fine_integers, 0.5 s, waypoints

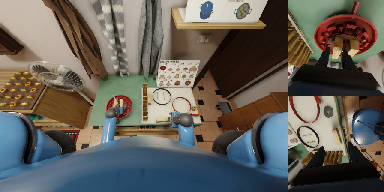R 293 -204 220, 27 5 -96, -96 7 -27, 74. L 421 213 130, 53 -2 -85, 5 100 1, 40. Base. Head 0 61. Camera 95 0 936, 49 0 -87, 0 -100 0
29284,-20422,22021,-19847,21126,-2177,7368,42085,21286,12954,658,25869,-113,4005,0,0,0,9,10597

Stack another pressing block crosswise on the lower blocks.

31919,-29572,17863,-21419,22810,-154,7368,39879,10148,16661,6898,26727,446,4806,-14,39,-2,0,10598
